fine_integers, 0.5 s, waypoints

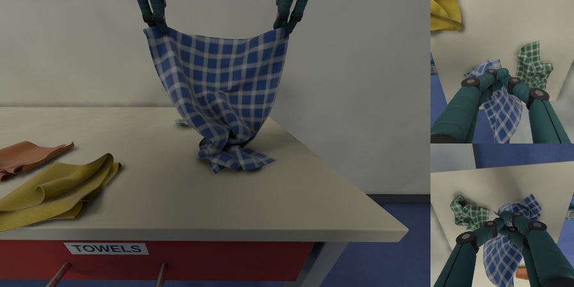R 552 -136 1070, 19 1 -98, -98 0 -19, 0, tips 0 -5 146, 12 6 149, -12 -2 146. L 556 114 1068, 19 0 -98, 98 -1 19, 0, tips 0 6 146, 12 2 145, -12 -6 148. Base. Head 0 26. Camera 193 0 977, 90 0 -44, 0 -100 0
55195,-13613,106992,-21199,21155,-1897,0,0,-507,14565,1151,634,14864,-1152,-216,14560,55561,11446,106820,21309,21204,2044,0,0,607,14576,1152,183,14530,-1151,-569,14786,0,0,0,4,4511

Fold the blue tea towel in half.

53643,-13817,114627,-20641,20568,-3025,0,0,552,14106,1151,-574,14327,-1151,-745,14310,54030,11566,114453,20722,20611,3093,0,0,-464,14100,1151,670,14301,-1152,515,14314,-8,9,0,-2,4509
